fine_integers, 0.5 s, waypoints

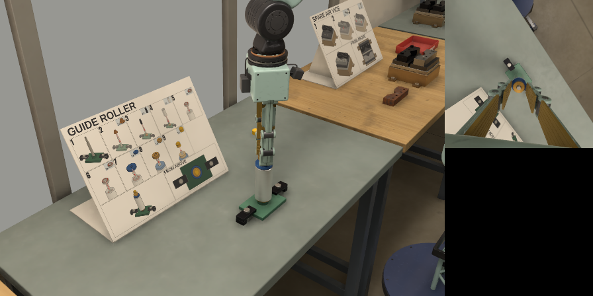R 680 -403 172, 0 0 -100, 70 72 0, 42. Camera 1548 197 816, -65 -56 -52, -64 77 -1
68019,-40305,17193,-11843,-29093,-20,4225

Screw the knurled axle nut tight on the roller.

68019,-40312,17217,-11859,-29090,-17,229
